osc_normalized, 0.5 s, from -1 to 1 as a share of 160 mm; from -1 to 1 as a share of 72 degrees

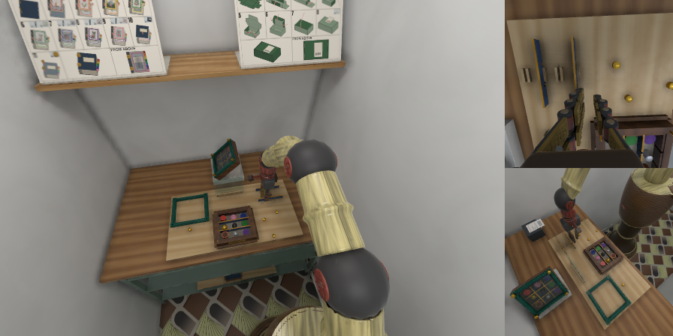R 669 205 99, -1 0 -100, -95 -31 1, 16. Base. Camera 59 204 988, 67 8 -74, 12 -99 0

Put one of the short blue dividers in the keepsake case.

[0.178, -0.142, -0.118, 0.002, 0.002, 0.000, 0.76, 0.000, 0.000, 0.000]
